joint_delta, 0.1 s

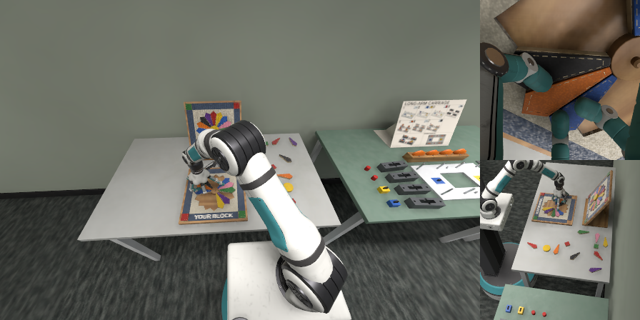R joints -39 44 93 0 44 -125, 505 362 26, -2 -2 -100, -96 27 1, 31, tips 0 -25 133, 105 -34 136, 13 18 132, -14 19 133, -103 -34 137. Torso joints 654. Base. Camera 20 185 797, 66 -4 -75, -5 -100 0

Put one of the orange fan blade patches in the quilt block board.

R500498501501500499507t500496500i502500499m503503500r499502500l500500500 B500500500
